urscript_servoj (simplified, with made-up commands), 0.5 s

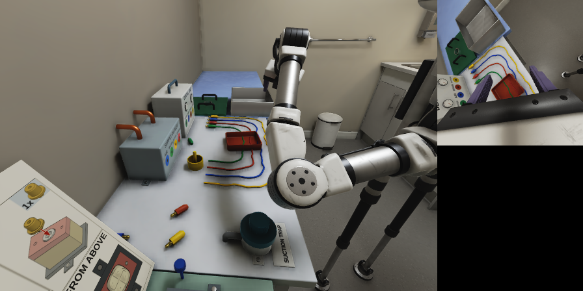R joints -2 75 53 125 87 88 16, 428 -407 228, -25 -60 -76, -75 61 -24, 80. Torso joints 583. Camera 805 233 438, -20 -83 -52, -97 24 -1
servoj([-0.0355, 1.3053, 0.9273, 2.1753, 1.5179, 1.5432, 0.2724])
rq_move(70)
set_torso([0.583])

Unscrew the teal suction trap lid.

servoj([-0.3445, 1.3633, 0.9642, 2.2710, 1.4139, 1.7051, 0.8605])
set_torso([0.581])
